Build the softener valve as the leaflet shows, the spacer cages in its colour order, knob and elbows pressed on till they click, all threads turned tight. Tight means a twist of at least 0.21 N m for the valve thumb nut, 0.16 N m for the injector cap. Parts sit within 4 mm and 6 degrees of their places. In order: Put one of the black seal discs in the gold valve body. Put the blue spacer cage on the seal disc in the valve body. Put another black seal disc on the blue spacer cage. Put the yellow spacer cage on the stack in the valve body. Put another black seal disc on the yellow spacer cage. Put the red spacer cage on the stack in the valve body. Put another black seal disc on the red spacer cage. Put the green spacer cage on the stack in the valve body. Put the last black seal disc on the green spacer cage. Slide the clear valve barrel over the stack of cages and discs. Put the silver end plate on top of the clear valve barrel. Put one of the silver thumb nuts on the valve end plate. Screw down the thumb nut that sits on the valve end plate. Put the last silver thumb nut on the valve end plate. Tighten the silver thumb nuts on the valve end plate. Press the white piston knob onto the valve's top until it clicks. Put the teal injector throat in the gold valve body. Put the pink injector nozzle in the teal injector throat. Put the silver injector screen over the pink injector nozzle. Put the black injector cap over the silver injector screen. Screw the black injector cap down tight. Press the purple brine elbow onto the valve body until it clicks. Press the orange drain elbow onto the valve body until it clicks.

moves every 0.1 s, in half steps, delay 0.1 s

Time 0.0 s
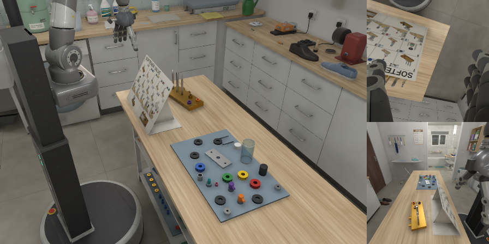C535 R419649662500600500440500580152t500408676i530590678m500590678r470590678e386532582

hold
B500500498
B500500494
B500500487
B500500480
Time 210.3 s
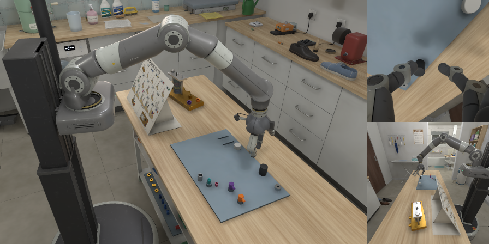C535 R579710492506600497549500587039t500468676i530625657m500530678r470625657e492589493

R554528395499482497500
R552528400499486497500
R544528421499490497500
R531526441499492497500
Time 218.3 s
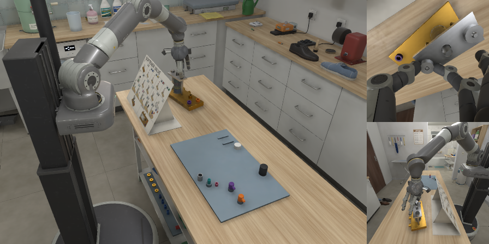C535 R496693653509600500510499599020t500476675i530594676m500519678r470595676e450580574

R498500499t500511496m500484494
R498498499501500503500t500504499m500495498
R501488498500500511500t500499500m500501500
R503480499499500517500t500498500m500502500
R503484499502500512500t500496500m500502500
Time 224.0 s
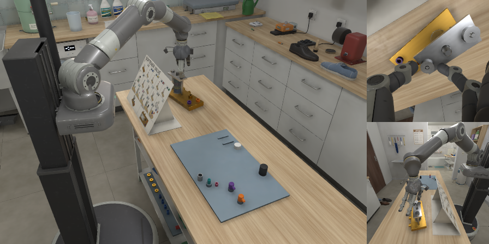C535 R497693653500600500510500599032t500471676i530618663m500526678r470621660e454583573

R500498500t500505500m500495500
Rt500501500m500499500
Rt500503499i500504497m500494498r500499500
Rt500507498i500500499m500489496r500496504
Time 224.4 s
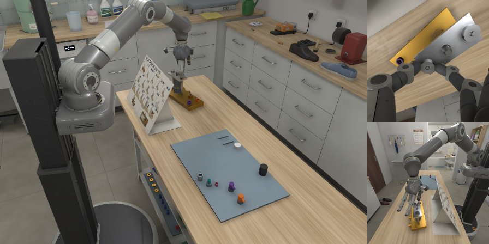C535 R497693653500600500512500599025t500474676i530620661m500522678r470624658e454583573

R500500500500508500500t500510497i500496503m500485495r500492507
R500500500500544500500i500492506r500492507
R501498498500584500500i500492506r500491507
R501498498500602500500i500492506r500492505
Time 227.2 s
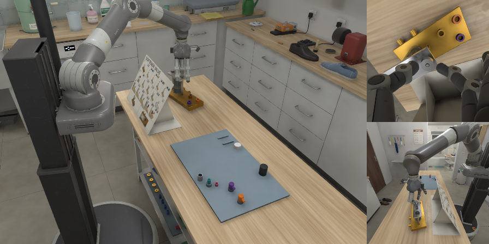C535 R497690652500600500522500403034t500470676i530611668m500528678r470610668e437584583

R500500500500402500500i500513490r500513490
R500500500500402500500r500510492
R500498500500402500500i500506494
R500498500500402500500
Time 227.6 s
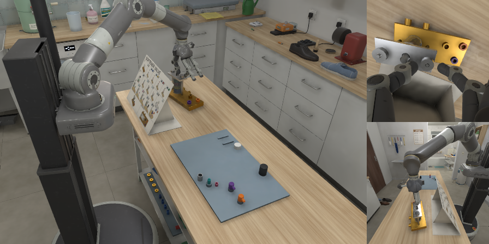C535 R497690652501600500583500445036t500469676i530623659m500529678r470624658e441582580

R500500500500402500500i500502498r500501499
R500500500500404500500
R500500500500404500500
R500500500500402500500
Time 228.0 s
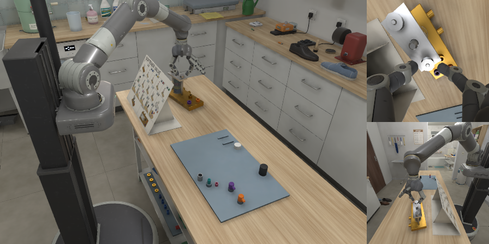C535 R497690652501600500596499527036t500469676i530625657m500529678r470623658e446581577

R500498500500402500500
R500498500500402500500r500502498
R500500500500404500500
R500500500500404500500
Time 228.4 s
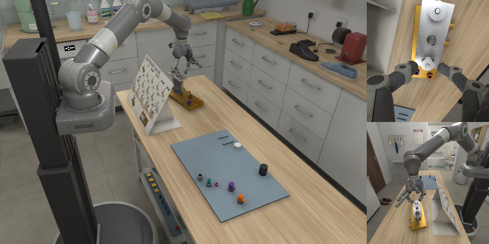C535 R497690653500600501559499580036t500469676i530625657m500529678r470623659e451581574

R500500500500402500500
R500504500498424499500
R498514499498466499500
R498516499t500505500m500496500r500502498
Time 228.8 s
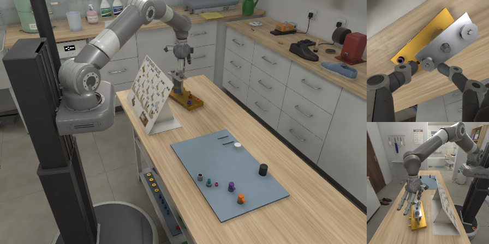C535 R496692653500600500510500600036t500469676i530625657m500529678r470623659e454583573

R500508500500504500500
R501500498502506501500
Rt500505500m500496500
Rm500496500
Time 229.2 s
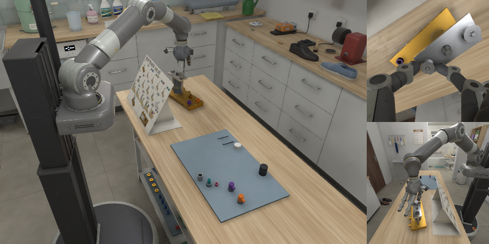C535 R496693653500600501513499599027t500474676i530625657m500525678r470622659e454583572

Rt500501500m500499500
Rt500503498i500497503m500495498r500501499
R500500500500524500500t500507497i500493506m500489496r500497503
R500500500500566500500t500509497i500493506m500487496r500493506
R500500500500596500500i500492506m500488496r500491507
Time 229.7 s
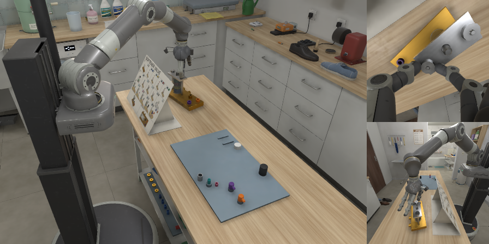C535 R497693653500600500527500596023t500476675i530621660m500522677r470620661e453583573

R500500500500604500500t500509498i500492506r500491506
R500500500500604500500i500492506m500488497r500493505
R501500498500606500500i500492505m500488496r500494504
R501500498500604500500i500492505r500492505
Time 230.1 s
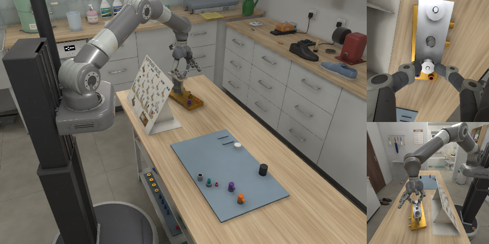C535 R497693653500600500592500538021t500477675i530610668m500521677r470610669e448583577

R501500498500604500500i500492505r500494503
R501500498502604501500i500492505r500496502
R501500498502604501500i500492504r500496502
R502500496500604500500i500495502r500495503
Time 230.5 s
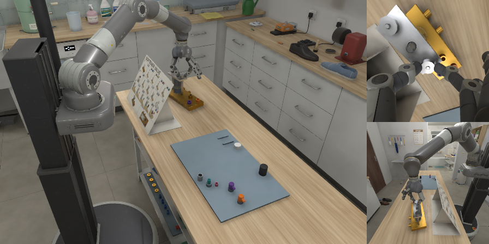C535 R497693653500600501592500460021t500477676i530601674m500521677r470603673e443583579

R502500496500606500500
R502500496500610500500i500496501e469510522
R501500498500610500500
R499500497498610499500
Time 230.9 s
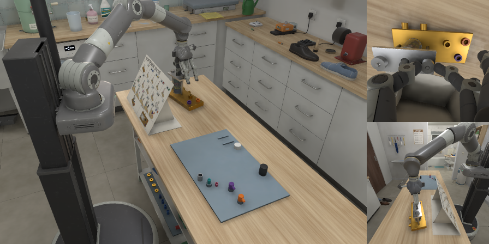C535 R497693652500600501541501409021t500476676i530596675m500521677r470598675e437585583

R499500497500610500500
R499500497500602500500m500490497
R499500497500562500500
R498500499t500506498m500493498
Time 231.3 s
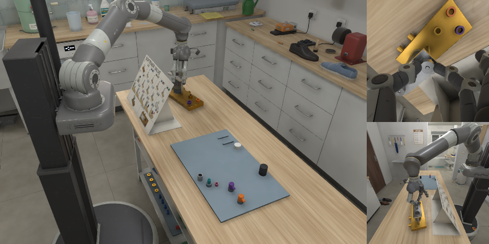C535 R496693652500600501465501406021t500476676i530594676m500520677r470598675e432587586

Rt500502499m500497499
R498496499t500499500m500501500
R498490499t500498500m500502500
R500484500500492500500t500497500m500503500
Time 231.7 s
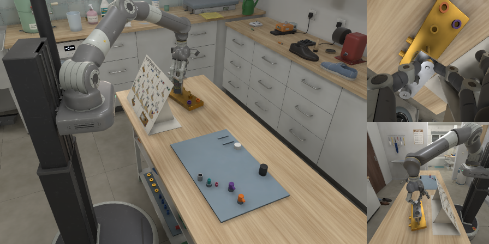C535 R496692652500600501463501407024t500475676i530594676m500522677r470598675e432586586

R500488500500458500500t500496500m500504500
R500494500500420500500t500495500i500513493m500505500r500513492
R503498499498404499500i500517491m500505501r500519488
R503500499500402500500i500521488r500519487
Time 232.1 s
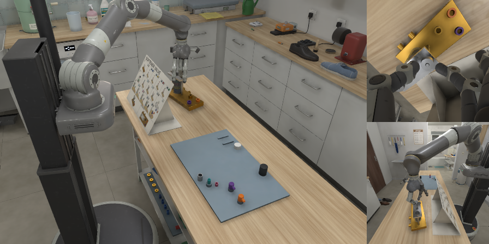C535 R496690652500600500503500400032t500471676i530600673m500526677r470604672e435584584

R500500500500402500500i500514491r500513490
R500500500500402500500i500511492m500501500r500509492
R500498500500402500500i500509493r500506495
R501498498500402500500r500504497
